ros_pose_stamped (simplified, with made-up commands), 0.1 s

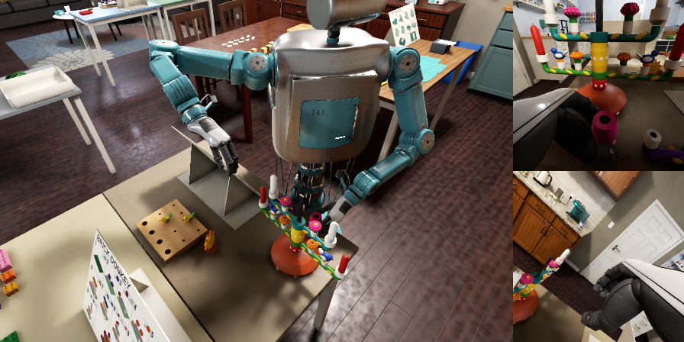R 398 -354 1144, 22 15 -96, 79 56 26, 38, tips 15 20 125, 21 73 125, 4 73 125. L 326 -53 786, -27 -59 -77, -91 41 0, 50, tips 16 -14 125, 21 -79 126, 4 -78 126. Base. Camera 959 -301 1628, -74 4 -67, 8 100 -3
right_pose: {position: {x: 0.3976, y: -0.3537, z: 1.1442}, orientation: {x: 0.456, y: 0.880, z: 0.116, w: 0.064}}
right_gripper: {position: 0.0378}
right_thumb: {thumb_x: 0.0153, thumb_y: 0.0203, thumb_z: 0.1248}
right_index: {index_x: 0.0214, index_y: 0.0732, index_z: 0.1251}
right_middle: {middle_x: 0.0041, middle_y: 0.0730, middle_z: 0.1254}
left_pose: {position: {x: 0.3256, y: -0.0531, z: 0.7861}, orientation: {x: 0.508, y: -0.790, z: 0.186, w: 0.288}}
left_gripper: {position: 0.0500}
left_thumb: {thumb_x: 0.0156, thumb_y: -0.0135, thumb_z: 0.1246}
left_index: {index_x: 0.0210, index_y: -0.0794, index_z: 0.1256}
left_middle: {middle_x: 0.0044, middle_y: -0.0776, middle_z: 0.1258}
base: {forward: 0.0000, left: 0.0000, turn_left: 0.000}

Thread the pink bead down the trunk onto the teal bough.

right_pose: {position: {x: 0.3976, y: -0.3534, z: 1.1443}, orientation: {x: 0.456, y: 0.880, z: 0.116, w: 0.064}}
right_thumb: {thumb_x: 0.0150, thumb_y: 0.0202, thumb_z: 0.1248}
right_index: {index_x: 0.0213, index_y: 0.0733, index_z: 0.1251}
right_middle: {middle_x: 0.0041, middle_y: 0.0731, middle_z: 0.1253}
left_pose: {position: {x: 0.3246, y: -0.0549, z: 0.7803}, orientation: {x: 0.511, y: -0.789, z: 0.184, w: 0.288}}
left_gripper: {position: 0.0415}
left_thumb: {thumb_x: 0.0155, thumb_y: -0.0175, thumb_z: 0.1246}
left_index: {index_x: 0.0210, index_y: -0.0745, index_z: 0.1256}
left_middle: {middle_x: 0.0044, middle_y: -0.0717, middle_z: 0.1258}
base: {forward: 0.0000, left: 0.0001, turn_left: 0.000}
